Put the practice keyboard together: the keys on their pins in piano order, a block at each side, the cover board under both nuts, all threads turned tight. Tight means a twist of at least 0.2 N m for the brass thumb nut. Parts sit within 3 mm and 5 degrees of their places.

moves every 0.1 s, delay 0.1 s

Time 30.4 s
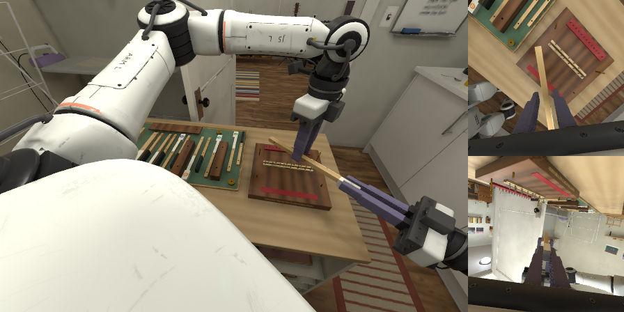C544 R564582313434501575425502434013e609553193 L545582336500600500575500566030e470515345 E548544

R500500500520500479500
R500500500524500473500
R501500500525500472500e498509497
R500500500526500472500e496514496
R499500500526500472500e493525493
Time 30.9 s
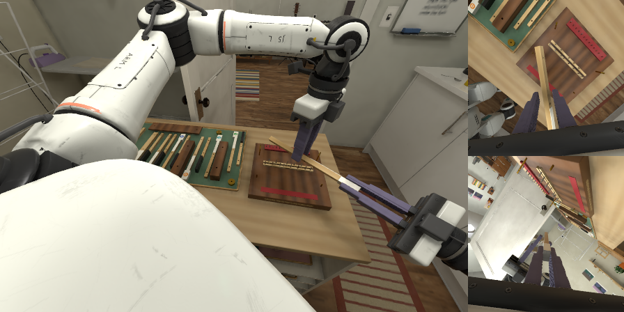C544 R564582313434501575437554444013e608557192 L545582336500600500575500566030e470515345 E548544

R500500500525500472500e490531492
R500499500525500472500e487533494
R499499500524499474500e484534496
R499500500522500477500e478540499
R500500500520500480500e469546502
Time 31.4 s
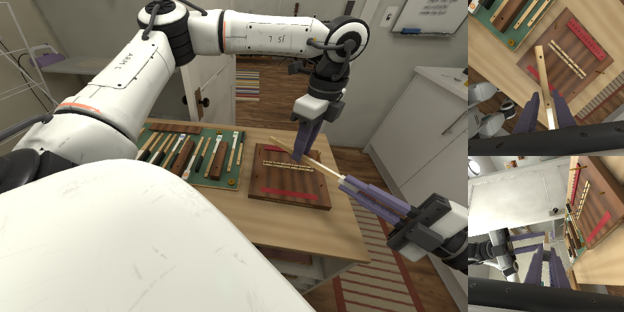C544 R564582313433501575480596481013e603573189 L545582336500600500575500566030e470515345 E548544

R502500500512501487500e474534503
R502501500504501495500
hold
hold
L500501500500500500470
L500502500
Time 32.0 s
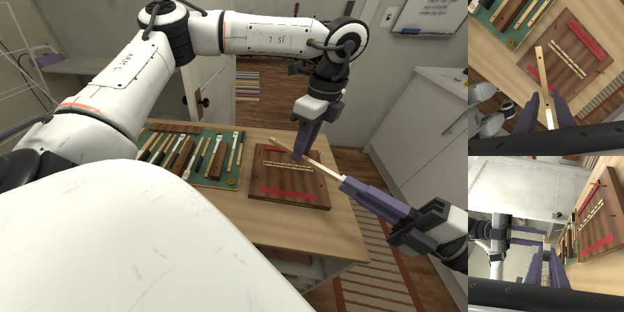C544 R564583313434501575500600499013e593586189 L545582336500600500575500566030e470515345 E548544

hold
hold
hold
hold
hold
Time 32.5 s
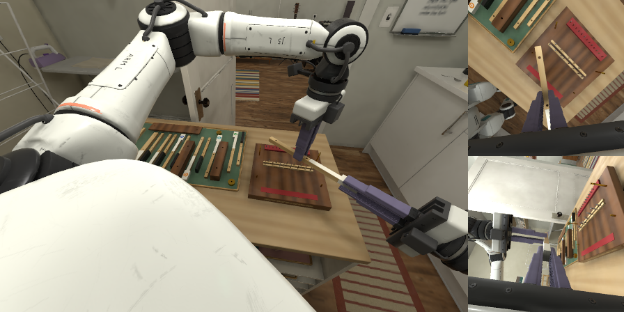C544 R564583313434501575500600499013e593586189 L545583336500600500575500566011e470515345 E548544

hold
hold
R501500500500500500527
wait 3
R500500500
hold
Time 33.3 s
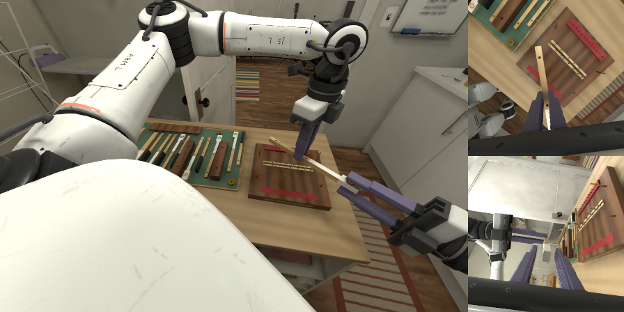C544 R564582313434501575500600499040e593586189 L545583336500600500575500566011e470515345 E548544

R503500497 L500500500
R509500490
R514500483e499503487
R517500479e498505485
R518500480e499503485 L499501502500501500500
R516500482e499501488 L498501505500504500500
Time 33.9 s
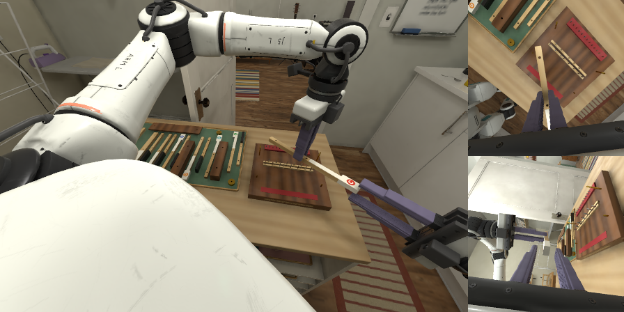C544 R570582307434501575500600499040e593587184 L545583336500600499575500566011e470515345 E548544

R512499484499500499500 L495504511500508500500
R507499485496500497500 L492506518501513500500
R503499484494500494500 L491508522501516500500
R502499481493500493500 L490508524500518500500
R503498479491500493500 L490508525500519500500
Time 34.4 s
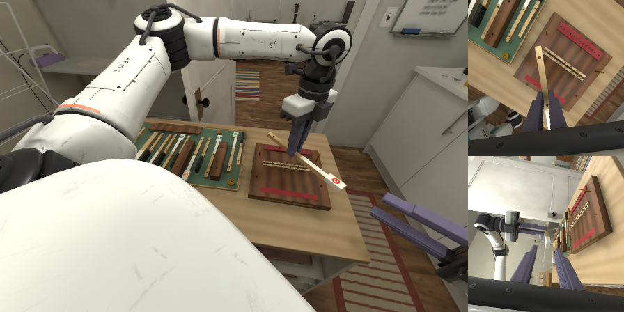C544 R576582297434508575505600494040e596584176 L541586343500600500586500551011e466518346 E548544

R504497477490500492500 L490509526500518500500
R504498475490499491500 L490509525501518500500
R504498473489499490500 L490508525501518500500e492502501
R504497471488499489500 L490508525500519500500
R505497470488499489500 L489508525500519500500
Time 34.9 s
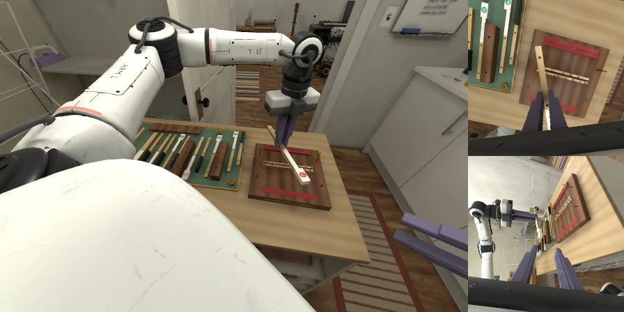C544 R578581282438535570523594473040e602568162 L535591358500600500599500514011e461522348 E548544

R506497469488500489500 L489513525501518500500
R506497468487500489500 L491518524501517499500
R506497467486500489500 L493523519500514500500
R506496466486499488500 L495526512500508500500
R507496465487499488500 L498523505501504500500
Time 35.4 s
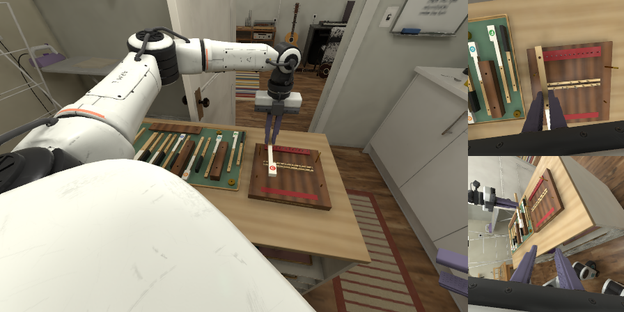C544 R581579266448561560540579454040e604557154 L531599370500600499599500485011e459526348 E548544

R507496465487500489500 L499515501
R507496466486500489500 L500507499
R507495466486499488500
R507495466487499488500
R506495467487499489500
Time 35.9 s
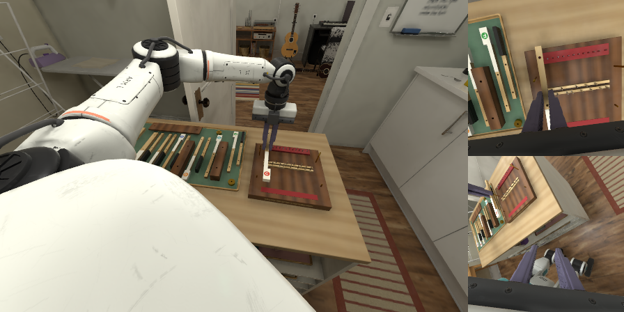C544 R585576247465584541555554436040e605548150 L530607371500600500598500481011e459529349 E548544

R507495468487500490500
R507495469488500490500
R506495471489499490500
R506494472489499491500e501489501
R506495474489500492500e501487500
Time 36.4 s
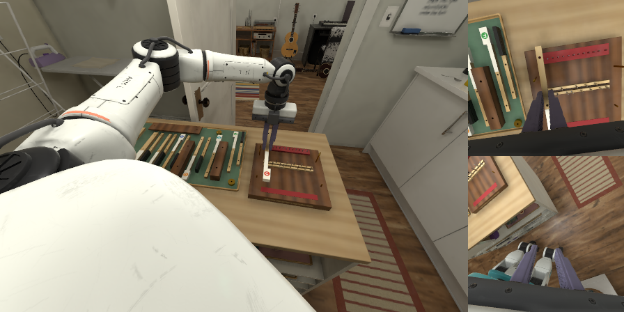C544 R589573228485597518564523427040e605541149 L530607371500600500598500481011e459529349 E548544

R505496476490500492500e501489500
R504496479491500493500e501491499
R504495481493500494500e499488498 Le500499500
R503497486495500495500e498490497
R501499494
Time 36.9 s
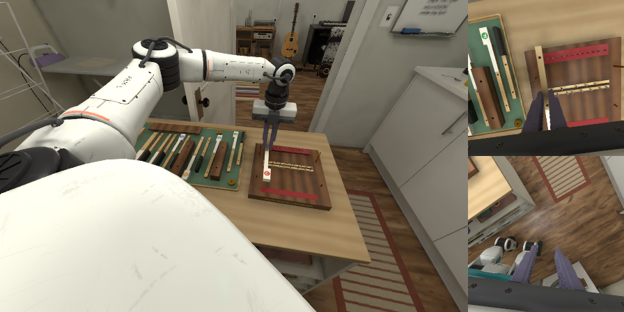C544 R591571217498600503566503425040e605536148 L530606371500600500598500481011e459529349 E548544

R500500499499500500500
hold
hold
L501504499
L501510497
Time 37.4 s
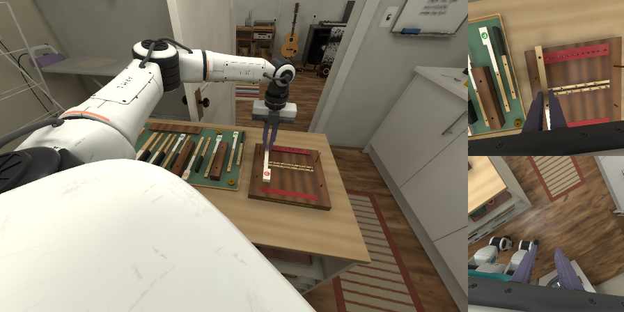C544 R591571215500600500566500425040e604535148 L530607371500600500598500481011e459529349 E548544

L501516498
L500518499
L500514500
L500508500
L500504500
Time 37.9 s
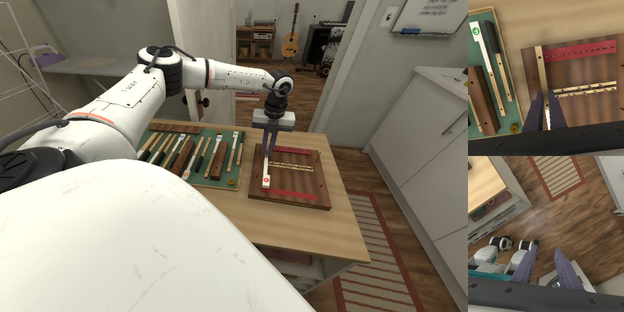C544 R591571215500600500566501425040e604535148 L531614370500600500598500481011e460532349 E548544

hold
hold
hold
L500501500
L500502500
L500504500
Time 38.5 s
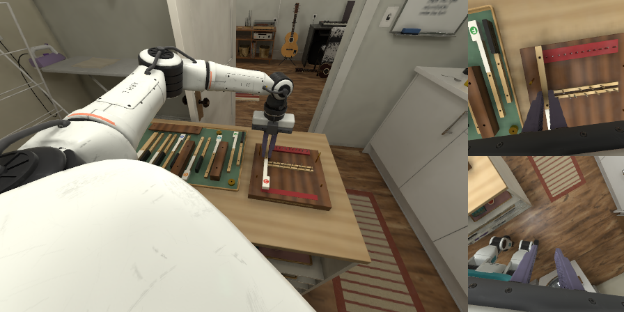C544 R591571215500600500566501425040e604535148 L531616370500600500598500481011e460533349 E548544

L500505500
L500505500
L500504500
L500505500
L500505500
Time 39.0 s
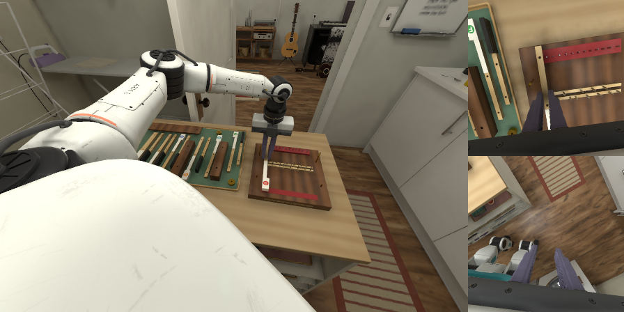C544 R591571215500600500566501425040e604535148 L531618370500600500598500481011e460534349 E548544

L500506500
L500509500
L500501500
hold
hold
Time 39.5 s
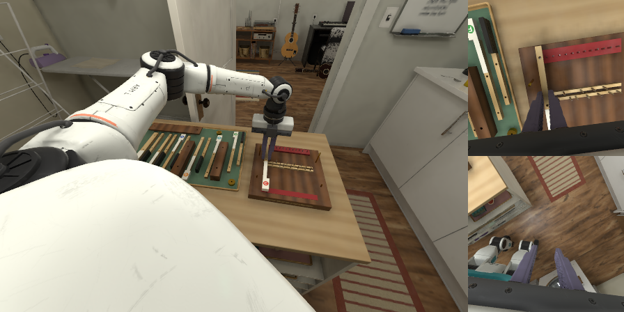C544 R591571215500600500566501425040e604535148 L531618370500600500598500481011e460534349 E548544

hold
hold
hold
L500497500
L500493500
L500490500
